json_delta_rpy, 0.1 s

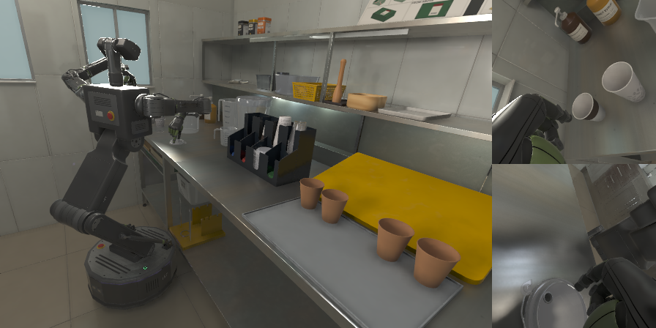R 385 -50 28, -7 15 -99, -93 -35 1, 51, tips 15 3 124, 15 92 126, 6 45 67, -10 41 59, -22 41 53. L 487 452 297, 3 17 -99, -100 9 -1, 69, tips 15 12 123, 15 -101 125, 6 -43 74, -9 -41 66, -21 -39 59. Base. Camera -902 -1153 512, 85 39 -36, 44 -90 6

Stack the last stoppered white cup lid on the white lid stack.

{"right": {"position": {"x": 0.2, "y": -1.0, "z": 7.2}, "rotation": {"roll": -0.3, "pitch": -0.4, "yaw": -1.0}, "grip": 0.37}}
